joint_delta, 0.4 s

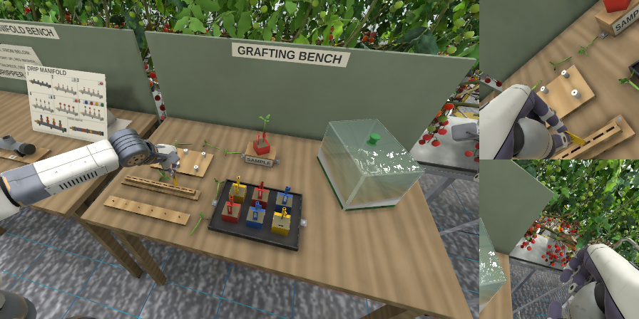R joints 65 72 -55 127 31 -89 74, 549 -376 344, 35 -19 -92, 81 -43 40, 16, tips 17 25 107, 17 69 108, 6 43 74, -10 40 66, -22 39 60. L joints 38 68 -52 107 46 -55 43, 547 362 116, 0 0 -100, -100 -1 0, 0, tips 15 -41 125, 16 -54 126, 7 -44 69, -10 -40 61, -21 -40 55. Torso joints 771. Base. Head 15 45. Camera 129 21 665, 68 18 -71, 26 -97 0

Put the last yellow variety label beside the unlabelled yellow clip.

R500500500500500500500501t500500500i500500500m500500500r500500500l500500500 L505502503506506491499500t501493497i501507497m500500498r500499498l500500498 B500500500
